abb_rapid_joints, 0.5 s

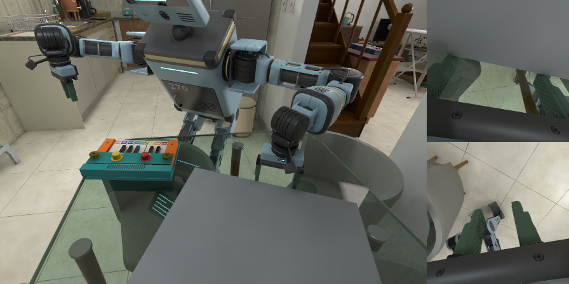R joints 132 73 -79 123 -79 104 67, 420 -350 143, 0 0 -100, -27 -96 0, 36. L joints 122 87 -92 115 -91 87 35, 407 462 13, -5 0 -100, 12 -99 0, 100. Torso joints 268. Base. Camera 940 481 479, -77 -33 -55, -41 91 2
T_ROB_R: MoveAbsJ [131.9,73.1,-78.8,122.5,-79.0,103.7,66.7], vmax, fine, tool0;
T_ROB_R: g_MoveTo 36.4;
T_ROB_L: MoveAbsJ [121.7,87.0,-92.1,115.3,-91.2,87.0,35.3], vmax, fine, tool0;
T_ROB_L: g_MoveTo 99.7;
Set_torso [267.9];
Set_base [0.0,0.0,0.0];

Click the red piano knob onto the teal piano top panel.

T_ROB_R: MoveAbsJ [131.8,72.9,-78.9,122.2,-79.1,103.6,66.5], vmax, fine, tool0;
T_ROB_L: MoveAbsJ [121.3,83.1,-91.4,111.3,-91.6,86.4,35.2], vmax, fine, tool0;
T_ROB_L: g_MoveTo 99.6;
Set_base [0.1,0.0,0.0];
